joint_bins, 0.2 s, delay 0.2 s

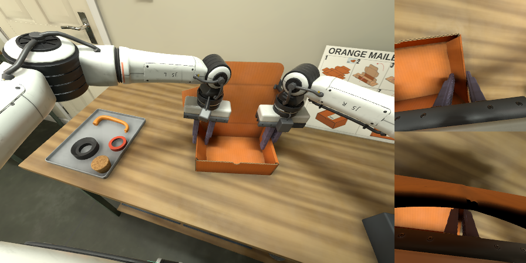R joints 78 33 -83 84 -100 89 -135, 522 -178 833, 1 -1 -100, 9 -100 1, 10. L joints 93 10 -105 76 -85 83 -110, 501 53 848, -1 11 -99, -10 99 11, 31. Torso joints 331. Base. Head 9 49. Camera 146 12 1297, 65 10 -75, 15 -99 0

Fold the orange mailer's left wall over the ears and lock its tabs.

128 128 128 128 128 128 128 16 128 127 126 127 127 132 127 34 128 128 128 128 128 128
